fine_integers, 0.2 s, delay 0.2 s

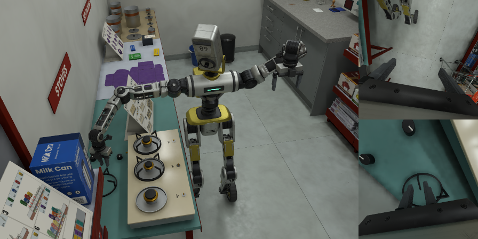R 294 -666 97, 0 0 -100, 39 92 0, 26. L 330 310 490, 0 0 -100, 0 100 0, 110. Base. Camera 1514 -320 1285, -79 6 -61, 13 99 -6
29376,-66572,9728,-6204,-30773,22,2589,33010,31016,49027,-7,31411,-12,11000,0,0,0

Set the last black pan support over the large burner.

29372,-66556,8894,-6219,-30773,51,2589,33002,31017,49027,-5,31413,-7,11000,-6,0,-1
